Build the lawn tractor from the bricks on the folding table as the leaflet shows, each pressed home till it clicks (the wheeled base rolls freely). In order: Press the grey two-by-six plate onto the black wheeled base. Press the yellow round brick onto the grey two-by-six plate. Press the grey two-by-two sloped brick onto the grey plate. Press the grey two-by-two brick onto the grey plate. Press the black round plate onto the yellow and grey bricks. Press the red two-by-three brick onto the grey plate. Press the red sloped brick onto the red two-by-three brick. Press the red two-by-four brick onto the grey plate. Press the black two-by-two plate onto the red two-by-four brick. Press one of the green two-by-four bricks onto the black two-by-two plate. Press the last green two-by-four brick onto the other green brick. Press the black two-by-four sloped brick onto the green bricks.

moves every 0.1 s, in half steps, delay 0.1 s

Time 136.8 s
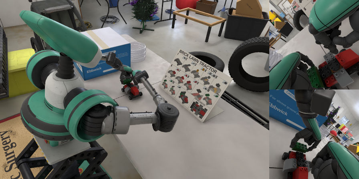C538 R502695520496595530491469595000t521544580i517547624m507544574r490540566l478539560e530653399 L488706536500600500416500446038t515490624i515418626m506455563r490458556l478459551e381653533

L498500499
hold
R495502497 L498500499
R495506497 L498502494
R497508497 L500504492500502500500
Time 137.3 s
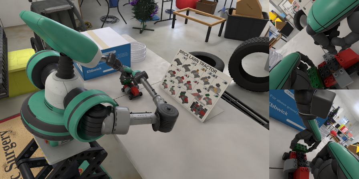C538 R502695520497595531491469595000t521544580i517547624m507544574r490540566l478539560e530653399 L488706536500600500416500446038t515490624i515418626m506455563r490458556l478459551e381653533

R497510497 L500506494
R497512497 L499506496
R497512497 L499506496
R497508497
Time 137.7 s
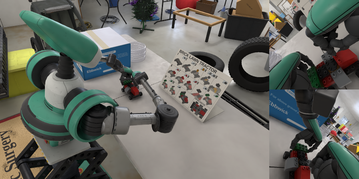C538 R502697520497595531491469595000t521544580i517547624m507544574r490540566l478539560e530654399 L489707535500600500416500446038t515490624i515418626m506455563r490458556l478459551e381653533

L498504499
R495502497 L498506499
L498506499
L498504499
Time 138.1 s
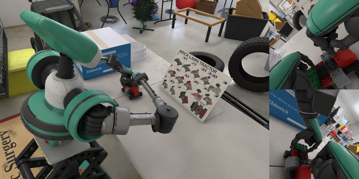C538 R502698519497595531491469595000t521544580i517547624m507544574r490540566l478539560e530655399 L489708535500600500416500446038t515490624i515418626m506455563r490458556l478459551e381654533

L498504499
L498504499
hold
hold
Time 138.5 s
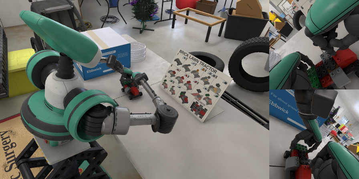C538 R502698519497595531491469595000t521544580i517547624m507544574r490540566l478539560e530655399 L489708535500600500416500447038t515490624i515418626m506455563r490458556l478459551e381654533

L498500499
L497498497
L499498496502500501500
L501498498505498503500
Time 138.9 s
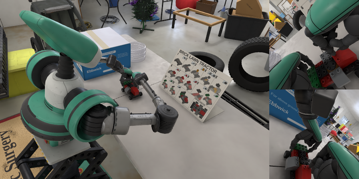C538 R502698519497595531491469595000t521544580i517547624m507544574r490540566l478539560e530655399 L489708535500600500416500446038t515490624i515418626m506455563r490458556l478459551e381654533

L499500498
L498502499502500499500
hold
L498504499
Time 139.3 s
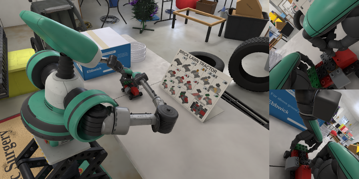C538 R502698519497595531491469595000t521544580i517547624m507544574r490540566l478539560e530655399 L489708535499600502416501446038t515490624i515418626m506455563r490458556l478459551e382654533

L497504497
L497504497
L498504499
hold
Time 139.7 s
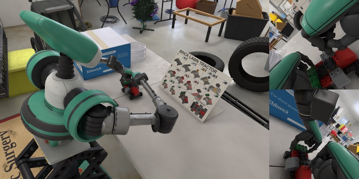C538 R502698519497595531491469595000t521544580i517547624m507544574r490540566l478539560e530655399 L489708535499600502416501446038t515490624i515418626m506455563r490458556l478459551e382654533

hold
hold
L498502499
L498500499
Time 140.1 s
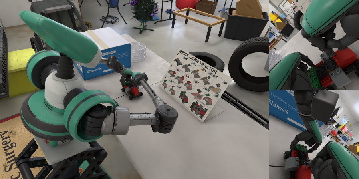C538 R502698519497595531491469595000t521544580i517547624m507544574r490540566l478539560e530655399 L489708535499600502416501446038t515490624i515418626m506455563r490458556l478459551e382654533

L498496499
L498492499
hold
hold
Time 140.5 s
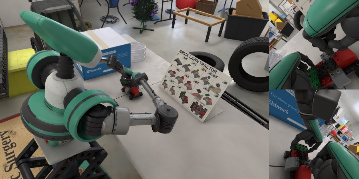C538 R502698519497595531491469595000t521544580i517547624m507544574r490540566l478539560e530655399 L489707535499600502416501446038t515490624i515418626m506455563r490458556l478459551e382654533

hold
L498504499498500499500
L499506498496500499500
L499506498
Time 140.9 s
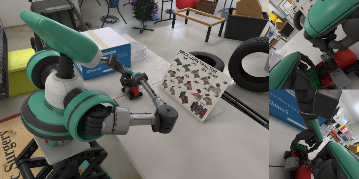C538 R502698519497595531491469595000t521544580i517547624m507544574r490540566l478539560e530655399 L489707535500600501416500446038t515490624i515418626m506455563r490458556l478459551e382654533

L498506499
hold
L498504499
hold
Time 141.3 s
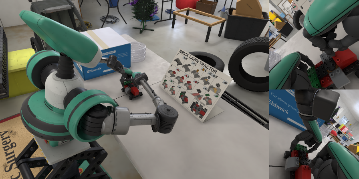C538 R502698519497595531491469595000t521544580i517547624m507544574r490540566l478539560e530655399 L489708535500600500416500446038t515490624i515418626m506455563r490458556l478459551e382654533

hold
hold
R498508499 L498504499t501472496i503527495r500499499l500499500
R499512496 Lt501471495i503529494
R499512496 L498506499t501470495
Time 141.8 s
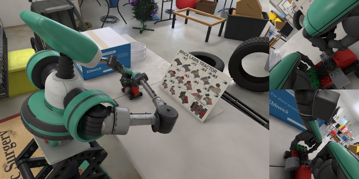C538 R502698519497595531491469595000t521544580i517547624m507544574r490540566l478539560e530655399 L489708535500600500416500446038t515490624i515418625m506455563r490458556l478458551e382654533

R497512497 L498508499
R495512497 L496512499
R497514497 L496516501
R498514499 L498518501498500501500
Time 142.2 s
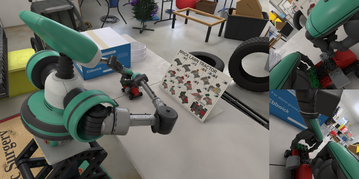C538 R502699519497595531491468594000t521544580i517547624m507544574r490540566l478539560e529656398 L489709535500600501416500446038t515490624i515418625m506455563r490457556l478458551e382655533

L498520499
L498520499e517504502
Ri500502501 L496522499
L496522501
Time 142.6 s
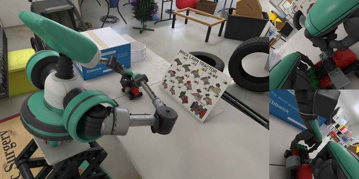C538 R502699519497595532491468594000t521544580i517547624m507544574r490540566l478539560e529656398 L490709535501600500416501446038t514491624i514419625m506455563r490457556l478458551e382654533

hold
hold
hold
hold
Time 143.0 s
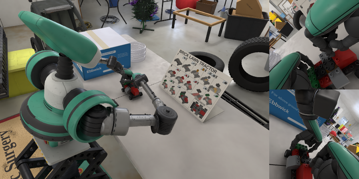C538 R502699519497595532491468594000t521544580i517548625m507544574r490540566l478539560e529656398 L490709535500600500416501446038t514491624i514419625m506455563r490457556l478458551e382654533

R498510499i499500500 L496516499t502477497i503521497
R498508499 L496510499t501492500i501507500
R498504499 L498506499t500501500i499500500
R498498499e499490513 L498502499t499502500i499499500
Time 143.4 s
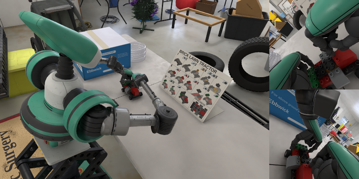C538 R502699519497595531491469594000t521544580i517548625m507544574r490540566l478539560e530656398 L489709535500600500416500446039t515491624i515418625m506455563r490457556l478458551e382654533

R498494499e499488513 L497500497t500502500i500499500
R498490499 L498498499t500502500i501498500
R495486497 L498496499t500505500i500494500m500500502r500501501l500501501
R496482493 L497492497t500509500i500488500m500501506r500503503l500500503
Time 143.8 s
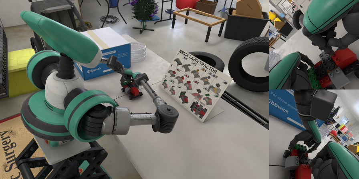C538 R503697520497595531491469595000t521544580i517548625m507544574r490540566l478539560e530654399 L489709535500600500416500446043t514494624i515415625m506455563r490457556l478458551e382654534

R499480480498500499500i500499500 L497484497t500509500i500488500r500502506l500501504
R502480462 L498476499t501506500m500500506l501502506
R506486436496498499500 L499464498m500500506r500500503
R508494415492498500500 L504456491r500500502l500501502
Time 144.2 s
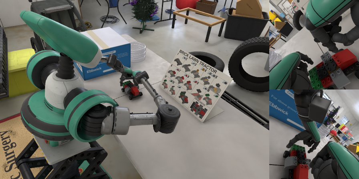C538 R503693514497595530490470595000t521544580i517547624m507544574r490540566l478539560e532651392 L489705535500600500416500446059t515504624i514403625m506456570r490460561l478460556e382652534

R510498398490496501500 L520456474r500500502l500500502
R513500385489494499500e508476413 L538462457r500500502
R516500380487494499500e502472404 L556476438m500500501r500500502
R515502378487496499500e491476403 L569490424r500500502
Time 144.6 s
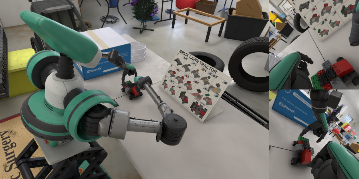C538 R507692491498597523487477596000t521544580i517547624m507544574r490540566l478539560e534646370 L496696529500600500416500446059t515504624i514402625m506456573r490460564l478460559e392652534

R515502376487496499500 L575500416r500500502l501501501
R514502374487494499500 L576500414
R515500376487494499500 L576500412e613510466
R515500376485496500500 L578500413e611504458
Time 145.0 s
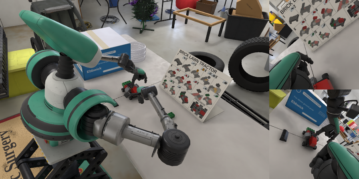C538 R510692464498599515484485597000t521544580i517547624m507544574r490540566l478539560e527641345 L513695511500600499416499446059t515504624i514402625m506456574r490460566l479461560e414654529

R517500376485496500500 L578500413e606504447
R517500378487494497500 L576500414e600502438
R515500384489494499500 L576500414e594498432
R511502394489496499500 L574502414e589498423
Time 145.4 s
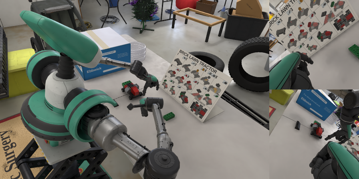C538 R514692438500600507481493598000t521544580i517547624m507544574r490540566l478539560e510636323 L530695492499600500416499446059t515504624i514402625m506456574r490460566l479461560e436654517

R511506410489496499500 L574502414e583496416
R510512427492496500500 L575506416e578482411
R507518448494498502500 L567520426e567468416
R504520470 L555532442e550474425
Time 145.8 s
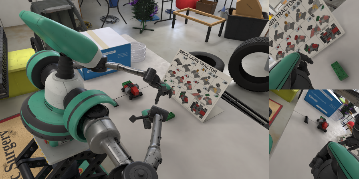C538 R517693420500600501478499598000t521544580i517547624m507544574r490540566l478539560e497633314 L547696474499600500416499446059t515504624i514402625m506456574r490460566l479461560e452649500

R500514485 L531546467e529502445
L509552487e512522468
L500546500
L496536501
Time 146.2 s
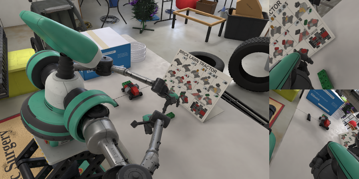C538 R517695418500600500478500598000t521544580i517547624m507544574r490540566l478539560e496633314 L554705467499600500416499446059t515504624i514402625m506456574r490460566l479461560e455650493

L496518501
hold
hold
hold
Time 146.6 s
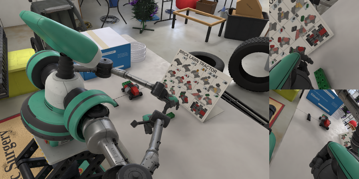C538 R517695418500600500478500598000t521544580i517547624m507544574r490540566l478539560e496633314 L554709467500600500416500446059t515504624i514402625m506456574r490460566l479461560e455652493

L496502499
hold
R499502496 L494502500
hold
hold
